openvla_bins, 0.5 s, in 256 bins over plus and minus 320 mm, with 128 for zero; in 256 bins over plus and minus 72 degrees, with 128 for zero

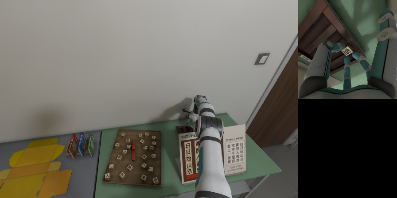R 354 214 1112, 0 81 59, 100 -4 6, 32, tips 0 -24 147, 102 -33 138, 14 19 147, -14 19 147, -102 -33 138. Base. Camera 876, 0 -81 -58

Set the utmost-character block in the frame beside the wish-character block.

104 118 115 128 106 113 63 128 126 128 131 127 125 129 129 128 127 129 128 125 127 125 128 128 128
